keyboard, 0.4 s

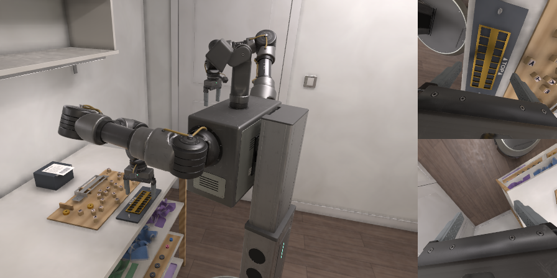R 35 414 1487, 0 100 0, -53 0 -85, 110. L -258 692 1004, 0 100 0, -97 0 24, 106. Base. Camera 742, 2 39 92, 100 -4 0

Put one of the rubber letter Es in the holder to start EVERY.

L> r46
